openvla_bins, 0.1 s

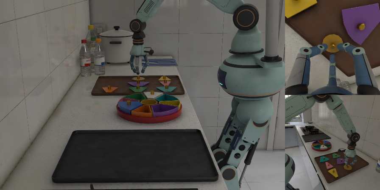R -22 -134 1919, 1 95 30, -93 12 -36, 31, tips 0 -23 147, 20 12 147, -20 12 146. Base. Camera 514, -1 -95 -30

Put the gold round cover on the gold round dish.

128 128 128 128 128 128 55 128 128 128 128 128 128 128 128 128 128 128 128
